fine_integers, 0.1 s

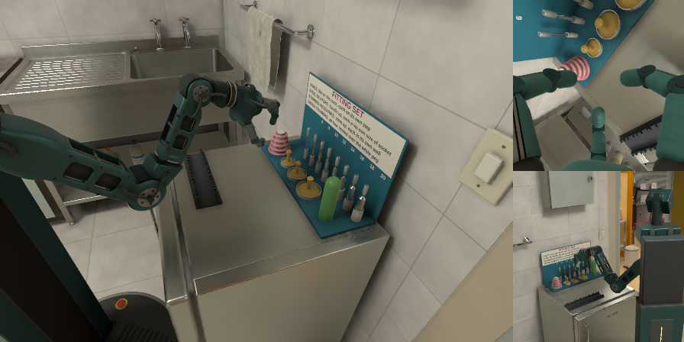R 445 441 181, 35 41 -84, -67 -52 -53, 58, tips 0 -37 143, 32 19 143, -32 19 143. Base. Camera 600 -256 588, -19 77 -61, 97 25 2
44474,44123,18134,-23372,11011,-1912,5785,0,-3701,14252,3241,1871,14317,-3225,1862,14299,0,0,0

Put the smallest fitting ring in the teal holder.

44384,42619,18827,-23331,11058,-1959,5756,0,-3677,14169,3312,1902,14347,-3223,1872,14240,-13,-1,-5
